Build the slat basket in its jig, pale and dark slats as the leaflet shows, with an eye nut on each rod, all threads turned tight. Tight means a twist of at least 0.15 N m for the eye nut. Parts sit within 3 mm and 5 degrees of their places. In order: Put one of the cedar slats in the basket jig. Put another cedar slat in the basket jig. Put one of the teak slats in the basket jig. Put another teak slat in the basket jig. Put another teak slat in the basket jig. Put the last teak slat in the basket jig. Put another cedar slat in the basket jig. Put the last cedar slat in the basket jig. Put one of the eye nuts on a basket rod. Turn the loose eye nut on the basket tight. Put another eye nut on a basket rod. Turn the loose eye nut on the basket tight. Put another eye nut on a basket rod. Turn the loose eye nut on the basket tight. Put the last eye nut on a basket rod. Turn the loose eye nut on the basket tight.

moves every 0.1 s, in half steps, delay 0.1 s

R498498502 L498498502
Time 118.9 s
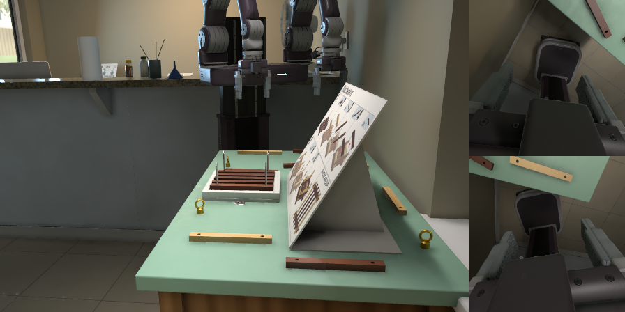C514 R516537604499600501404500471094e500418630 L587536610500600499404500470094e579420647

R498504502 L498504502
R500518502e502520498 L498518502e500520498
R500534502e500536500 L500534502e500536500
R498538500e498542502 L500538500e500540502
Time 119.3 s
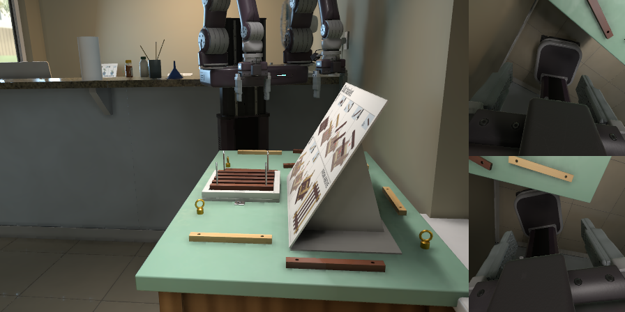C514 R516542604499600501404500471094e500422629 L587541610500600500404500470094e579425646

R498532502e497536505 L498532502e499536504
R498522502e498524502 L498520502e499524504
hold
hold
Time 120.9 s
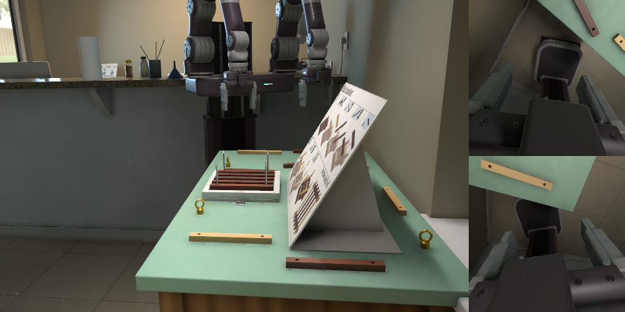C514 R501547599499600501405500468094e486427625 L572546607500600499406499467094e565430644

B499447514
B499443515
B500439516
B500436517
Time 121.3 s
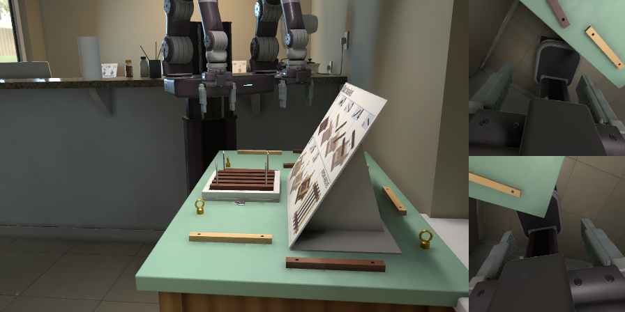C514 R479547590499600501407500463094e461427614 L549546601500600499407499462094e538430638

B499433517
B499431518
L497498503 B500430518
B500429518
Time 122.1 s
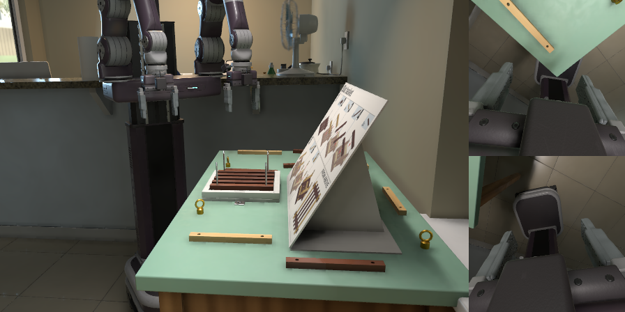C514 R431547565499600501412500453094e411427588 L500546585500600499412500452094e485430620

B499435517
B499438516
B500442515
B500446514
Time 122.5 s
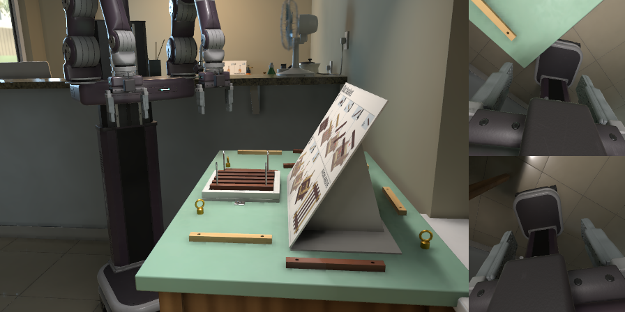C514 R413547554499600501414500449094e394427577 L481546577500600500414500448094e467430613

B499450513
B499455512
B500460510
B500466509
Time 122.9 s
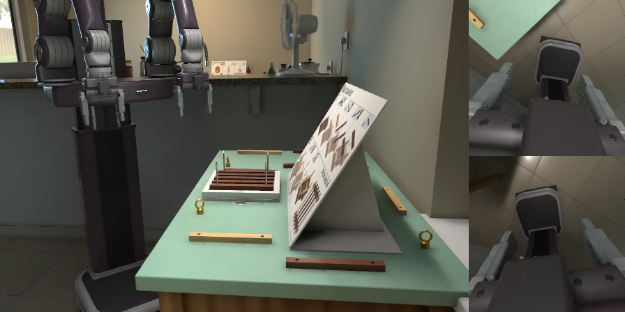C514 R397547543499600501416500446094e375427563 L463546569500600500417500445094e446430602

B499473507
B499479505
B500485504
B500492503
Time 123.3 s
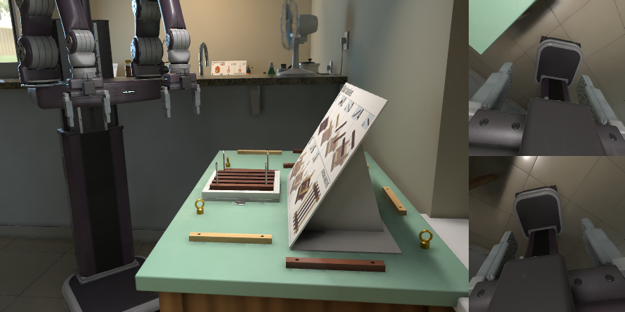C514 R390547538499600501417500444094e368427559 L456546565500600500418500443094e439430599

B502497502
B507498506
B516496513
B525493521
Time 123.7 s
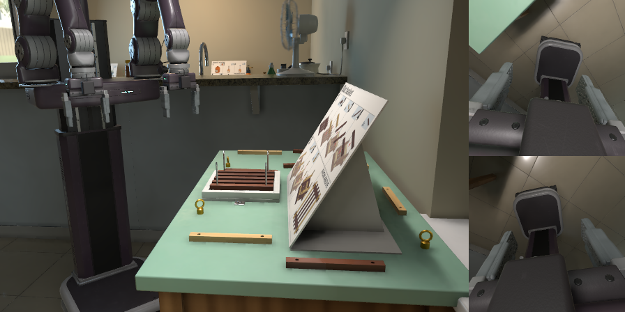C514 R392547536499600500418500442094e369427554 L458545564500600499419499441094e439430596

B533491528
B541489534
B548488540
B553487545
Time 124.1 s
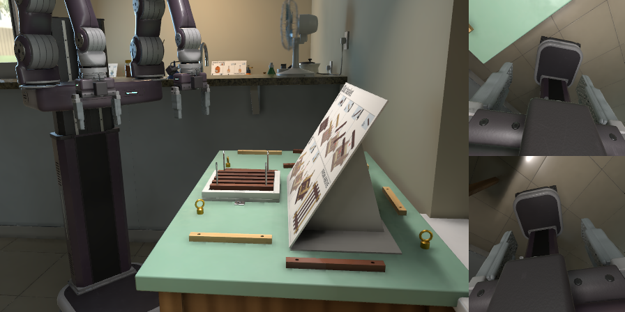C514 R407547521499600500425500434094e383427538 L470545556500600499425500433094e448430586

B558485549
B562484552
B564484554
B565484555
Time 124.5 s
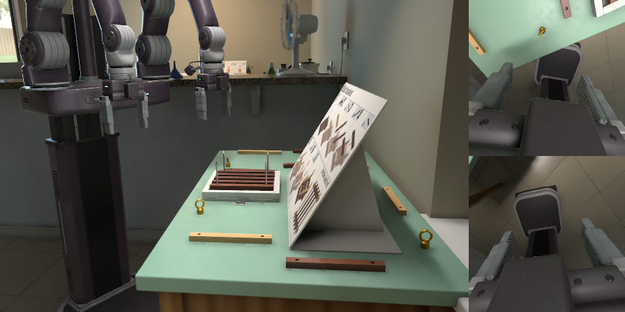C514 R434547502499600500436500423094e407427515 L490546547500600499437500422094e463430573

B566484555
B565484555
B561485552
B557486549
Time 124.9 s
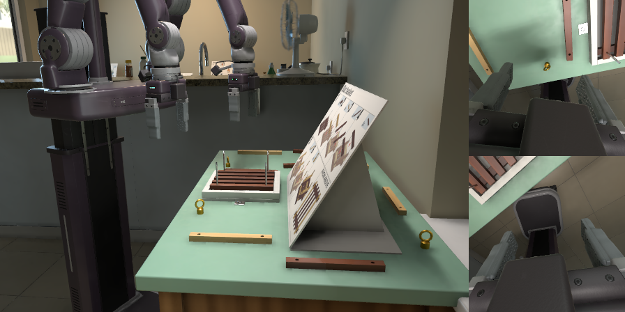C514 R465547487499600500450500413094e435427496 L512546541500600500451500413094e481430563

B552487544
B547487539
B540489534
B532491527
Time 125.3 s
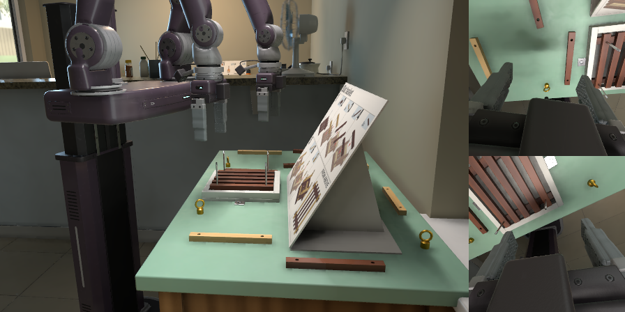C514 R486547481499600500460500408094e453427487 L527546539500600499461500408094e492430558

B524493520
B515496513
B506499505
hold
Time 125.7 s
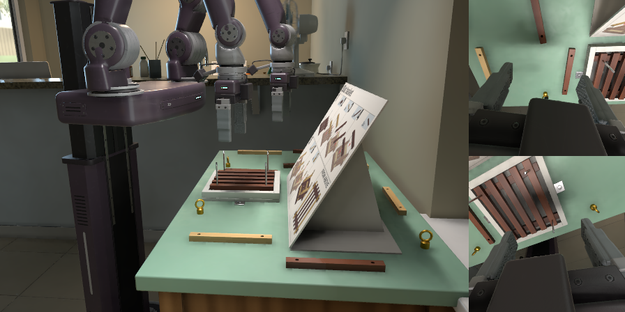C514 R497547478499600500465500406094e466427482 L535546539500600500466500406094e500430555

hold
hold
hold
R488498472500512500500 L523502501499514496500
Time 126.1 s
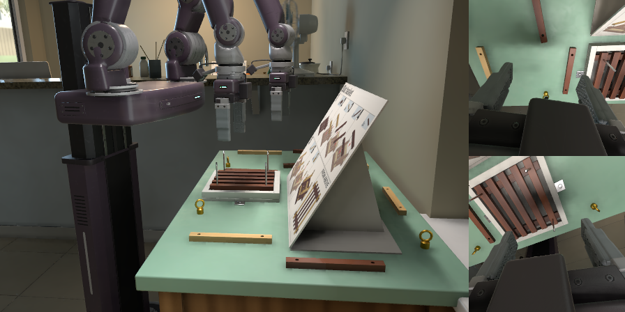C514 R496547479499600500465500406094e466427482 L535546539500600500466500406094e500430555

R472496445500524500500 L541502508496528493500
R464496426500532500500 L545500509496532491500
R460496419500536500500 L547500508496532489500
R457496415498536500500 L549502508494532489500
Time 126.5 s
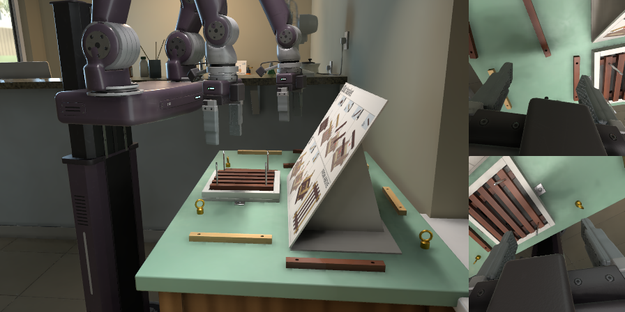C514 R489546464499600502445501417094e462426473 L545546541506600496445500416094e504432557

R459496415496536501500 L547502508494530491500
R459496415498538500500 L547502508494530491500
R459496415498538500500 L547502508492532491500
R457496415496536501500 L547502508492532491500
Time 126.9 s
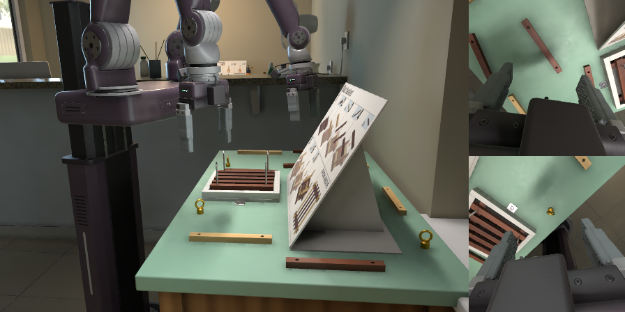C514 R482546448500600502426501433094e458426466 L555547542510599489429499430094e508434559

R458496417496536501500 L547500508492532493500
R459494415496538501500 L547500508492532493500
R460494419498536502500 L546502506491532494500
R464496428498532502500 L544502507491532494500
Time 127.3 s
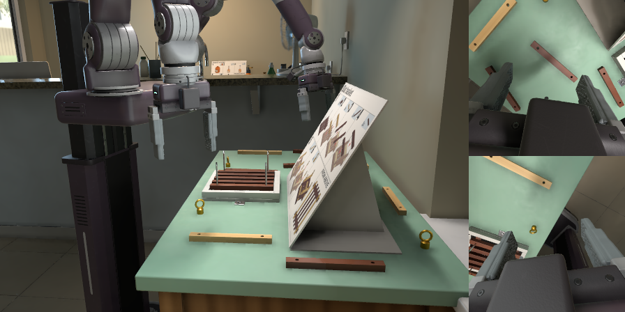C514 R473545429501600501410501456094e452427456 L565548543511598481414499450094e514438563

R469498439496526501500 L545502509491532494500
R476496454496520501500 L545500509491532494500
R483496467498516500500 L545500509489532496500
R490498482 L545502509489530496500
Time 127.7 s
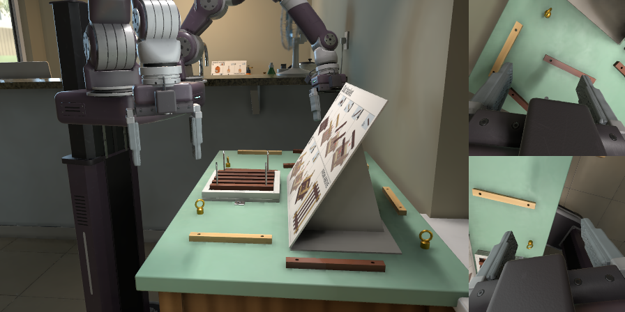C514 R467545417501600501403501474094e448429449 L577548545507595470403499477094e522447568

L545502509489530498500
L542502507489530498500
L538502506491526498500
L522500506493516497500
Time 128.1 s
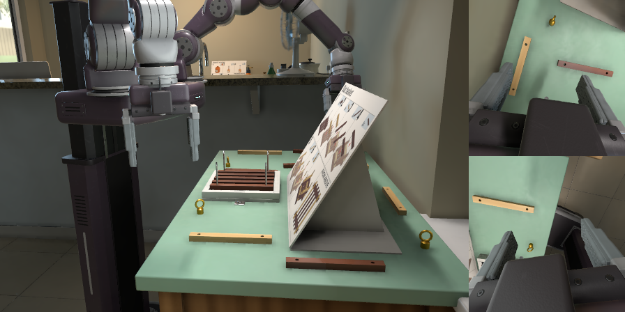C514 R467545416500600500403500475094e448429449 L587549546500593462400499499094e530456571

hold
L498498500
hold
hold
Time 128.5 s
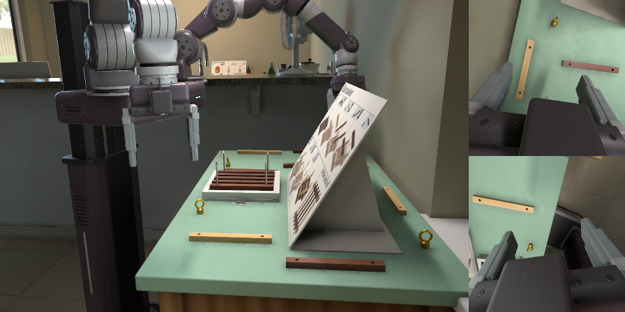C514 R467545416500600500403500475094e448429449 L588549546500592461400500502094e530457571

hold
R498498502
L497496503
hold
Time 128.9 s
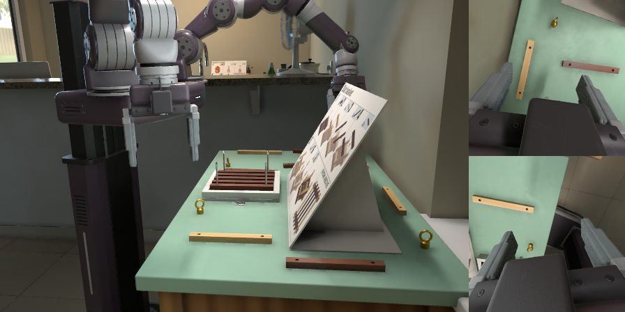C514 R467545416500600500403500475094e448429449 L588549546500592461400500501094e530457571

hold
hold
L505512513512502499460
L512524526525504501460
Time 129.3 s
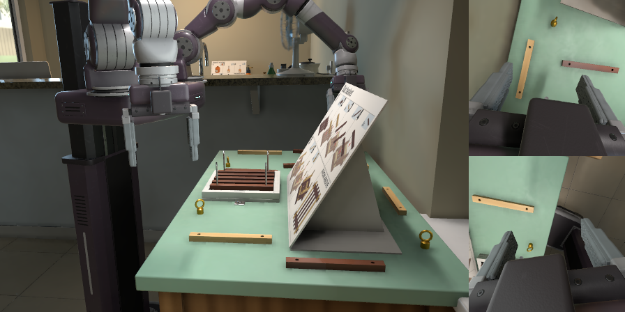C514 R467545416500600500403500475094e448429449 L588550548500593464400500502089e531458571

L515528532529506500460
L515526532528506498478
L515526532528506498500
L515526532528504498500
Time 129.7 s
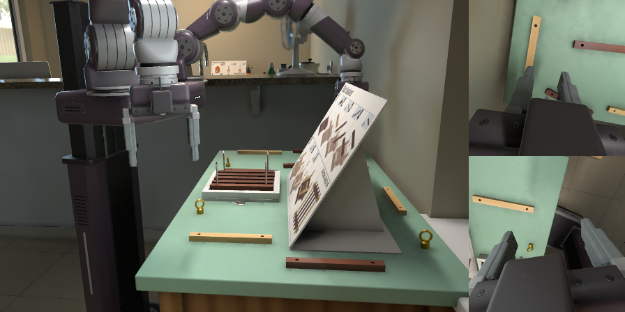C514 R467545416500600500403500475094e448429449 L592556554498599484400499507036e533463568

L513524530526504497500
L511518524522504497500
L507508515514502497500
L501502506
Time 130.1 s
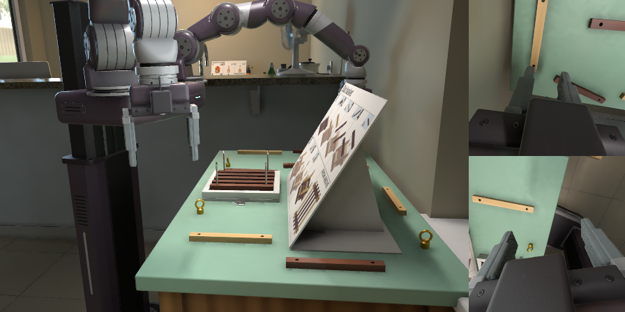C514 R467545416500600500403500475094e448429449 L594560559499600499400499509036e535467566

L498498502502500500500
hold
hold
L502524489
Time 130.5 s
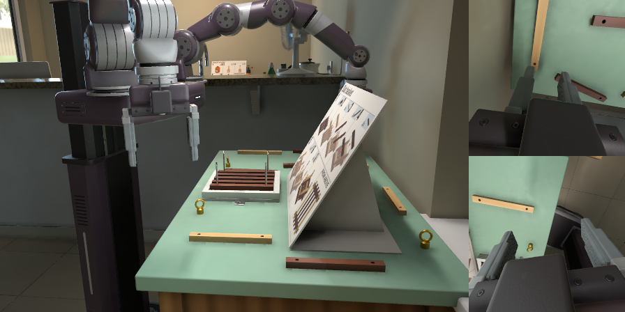C514 R467545416500600500403500475094e448429449 L594561559500600500400500509036e535468566

L506546478
L509558476
L509560476
L506558478
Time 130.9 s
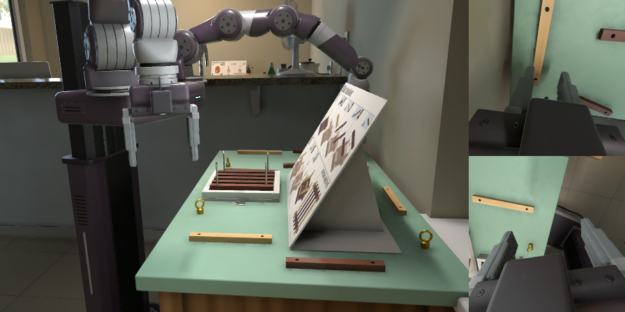C514 R467545416500600500403500475094e448429449 L596573554499600501400499509036e538480562

L504552483
L502544489
L501532496
L500516500
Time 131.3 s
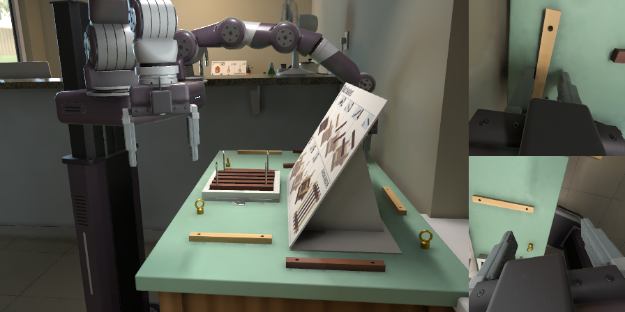C514 R467545416500600500403500475094e448429449 L597583551499600501400499509036e539490561

hold
hold
hold
hold
L498498502500500500464
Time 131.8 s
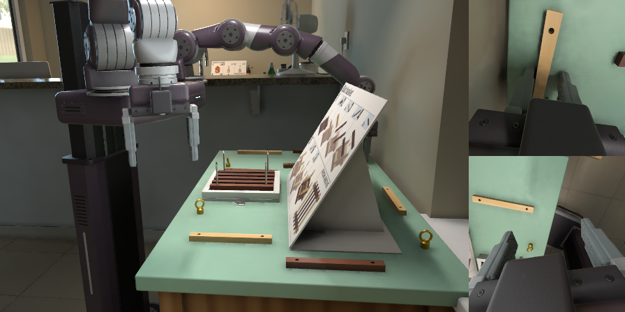C514 R467545416500600500403500475094e448429449 L597583551500600500400500509036e539490561

hold
hold
L498498500
L498494500
L498468500
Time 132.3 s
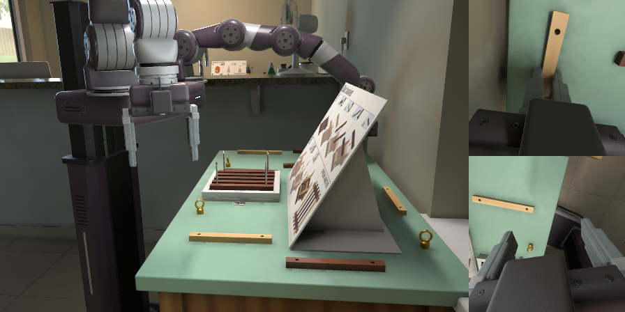C514 R467545416500600500403500475094e448429449 L597583551500600500400500509015e539490561

L496436501
L487414499
L472404496500502500500
L449412490
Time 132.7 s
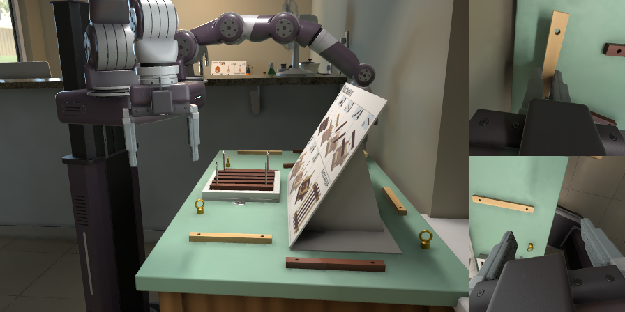C514 R467545416500600500403500475094e448429449 L597572551500600500400500509015e537479561

L426430487500502502500
L406456483
L398478481499504504500
L393490480
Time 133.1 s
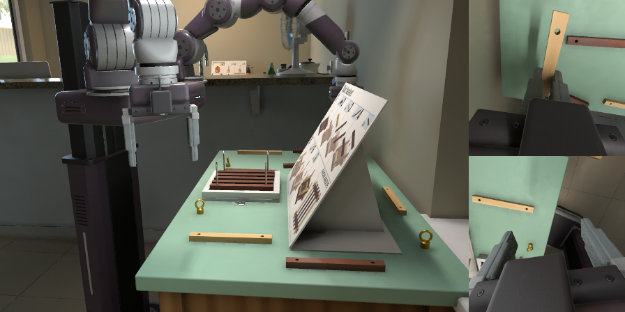C514 R467545416500600500403500475094e448429449 L579556548501600500401501510015e525453559

L393496478500502502500
L396498471500502502500
L398498462
L406500451498502502500
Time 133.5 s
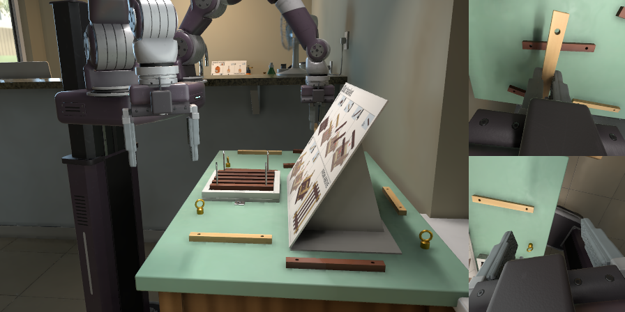C514 R467545416500600500403500475094e448429449 L556556542501600501401501512015e514443555

L417500438498504502500
L429498425
L437500415
L444500410498502500500
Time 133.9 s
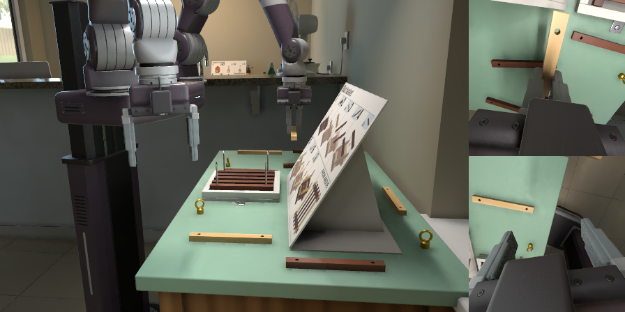C514 R467545416500600500403500475094e448429449 L539556527500600501401500514015e505440545

L452498408498504500500
L454498410
L456500417
L462500426498502500500
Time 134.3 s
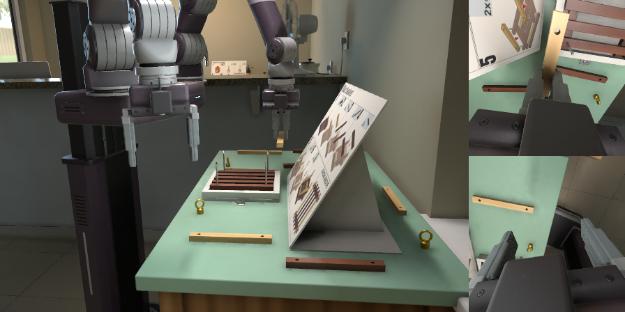C514 R467545416500600500403500475094e448429449 L528556507500600501401500515015e499442534

L469500439
L476498454
L483500469
L490498484
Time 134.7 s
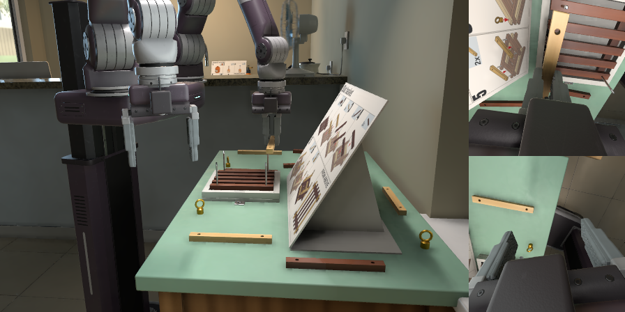C514 R467545416500600500403500475094e448429449 L523556495500600501401500516015e496444529

hold
L498498500
hold
hold
hold
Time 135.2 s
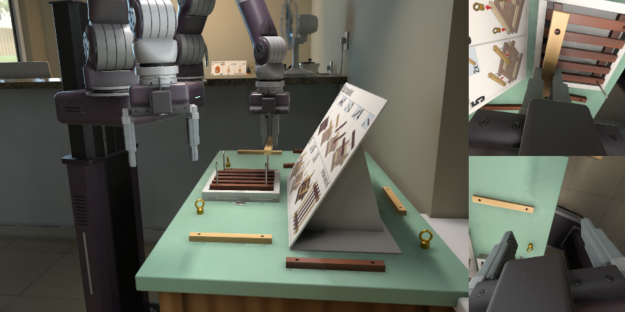C514 R467545416500600500403500475094e448429449 L521556493500600500401500516015e495444528

hold
hold
L501498504
hold
L499498504
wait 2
L498500502
L498502500500496500500
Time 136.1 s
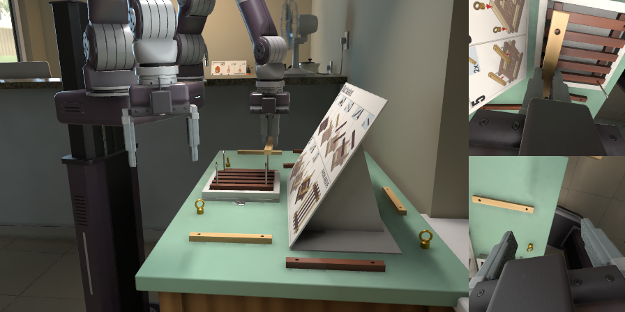C514 R467545416500600500403500475094e448429449 L522556493500600500401500516015e495444528

L496504499500494500500
L493506497500496500500
L493506497
L495504497
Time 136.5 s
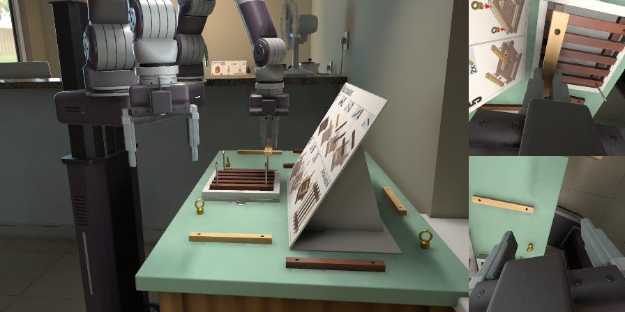C514 R467545416500600500403500475094e448429449 L521557492500600501401500513015e495445527

L495504497
L493506497
L494506499
L496508501
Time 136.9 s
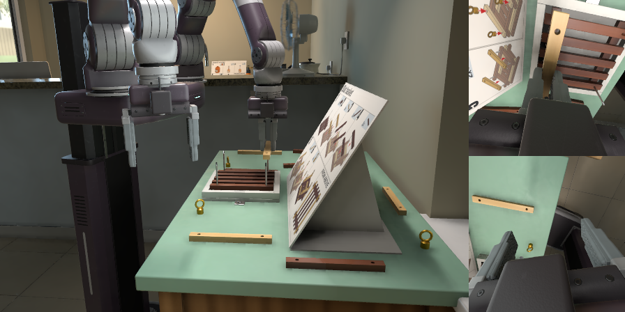C514 R467545416500600500403500475094e448429449 L520559491500600501401500513015e495446525

L498508502
L498508502
L498508502
L498508502
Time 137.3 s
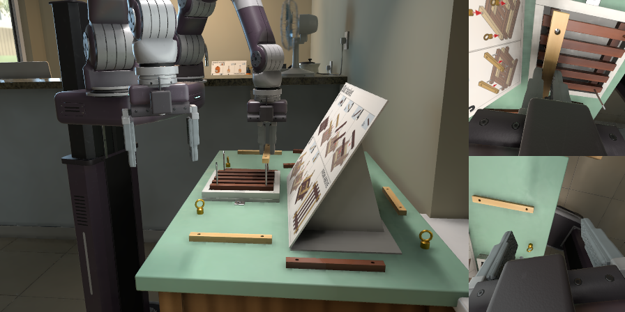C514 R467545416500600500403500475094e448429449 L520561491500600501401500513015e495448525

L498508502
L500510502
L500510502
L498508502
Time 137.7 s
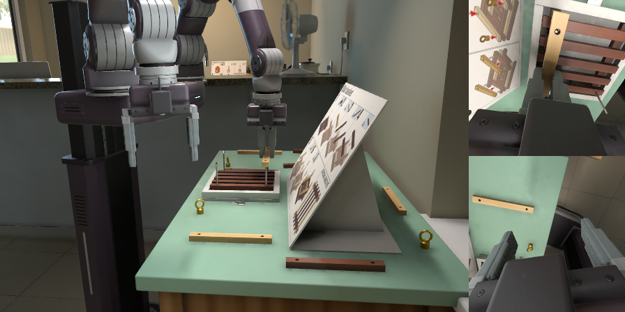C514 R467545416500600500403500475094e448429449 L520564491500600501401500513015e496450524

L498498502
hold
hold
hold
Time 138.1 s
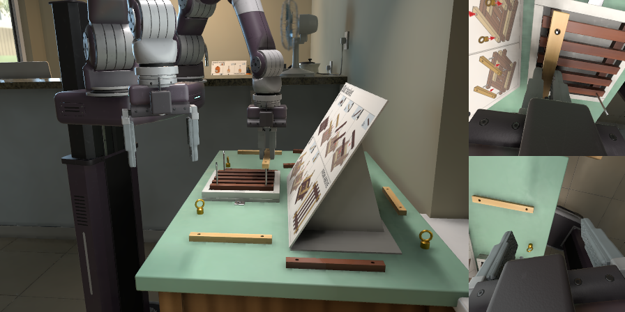C514 R467545416500600500403500475094e448429449 L520564491500600501401500513015e496450524

hold
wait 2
L499502504
L499506504
L500510502
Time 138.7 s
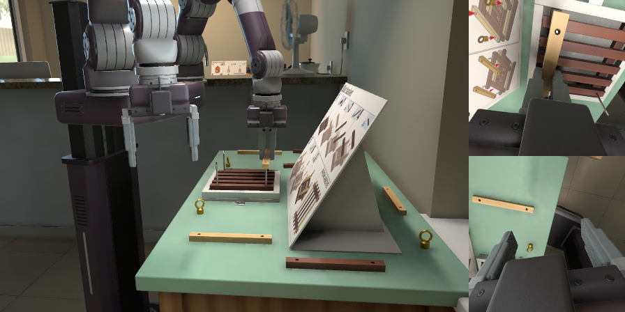C514 R467545416500600500403500475094e448429449 L520564491500600501401500513015e496450523

L500510500
L498508502
L499508504
L499510504
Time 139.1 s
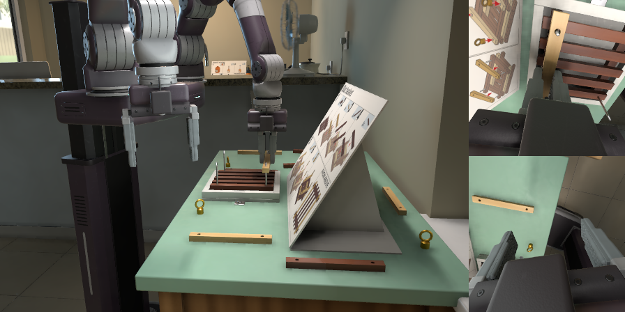C514 R467545416500600500403500475094e448429449 L520567491500600501401500513015e497452523

L498510502
L498508502
L498508502
L498508502
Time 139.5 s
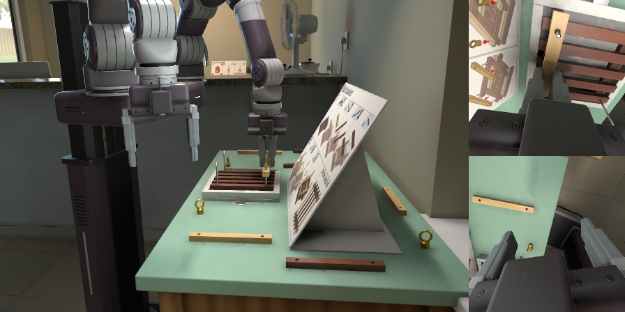C514 R467545416500600500403500475094e448429449 L520569491500600501401500513015e498454522

L498508502
L498508502
L498508502
L498508502
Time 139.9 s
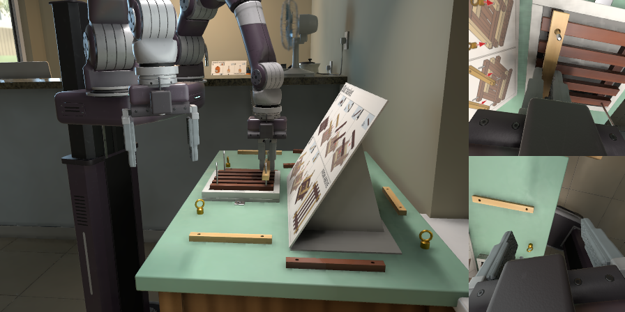C514 R467545416500600500403500475094e448429449 L520572491500600501401500513015e498455521

L498510502
L498510502
L498508502
L498508502
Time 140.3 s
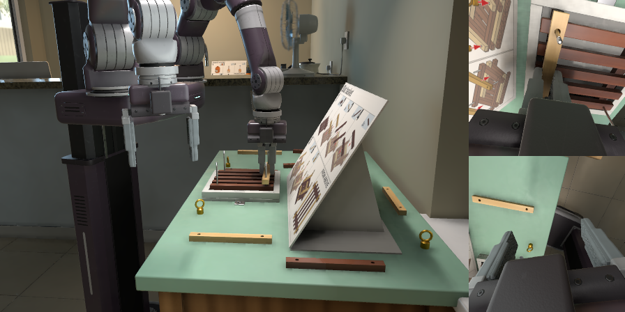C514 R467545416500600500403500475094e448429449 L520574491500600501401500513015e499457520

L500508502
L500508502
L498508502
L498506502
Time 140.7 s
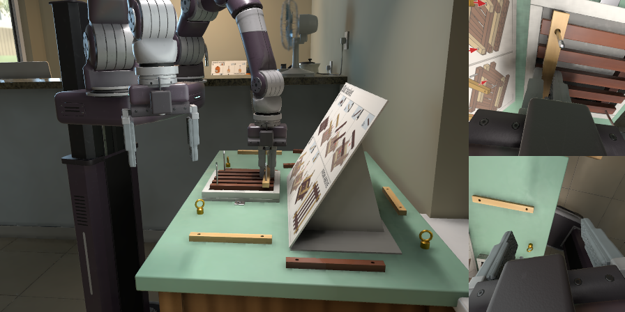C514 R467545416500600500403500475094e448429449 L520576491500600501401500513015e499458520

hold
hold
L500498502
hold
hold
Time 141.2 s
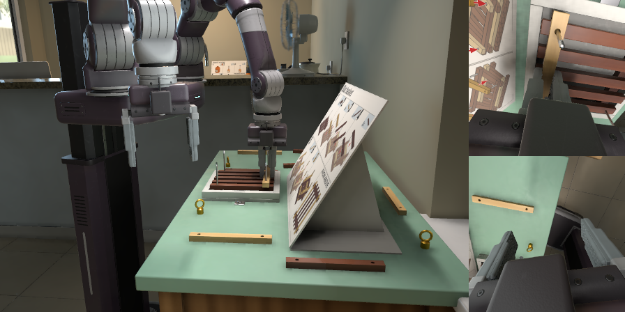C514 R467545416500600500403500475094e448429449 L520576491500600501401500513015e499458520

hold
L498500502500500500521
hold
hold
